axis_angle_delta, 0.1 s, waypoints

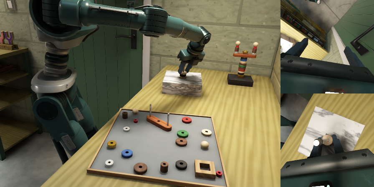R 559 -9 98, -14 48 -87, 96 29 0, 31. L 330 350 305, 0 0 -100, 0 100 0, 110. Base. Camera 220 -1041 436, 11 91 -40, 99 -12 1

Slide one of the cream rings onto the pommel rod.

right position: 0.0 -0.1 -0.3; rotation: -0.95 0.29 -0.11 0.2; gripper: 0.0
left position: 0.0 0.0 0.0
base: 0.0 0.0 0.0
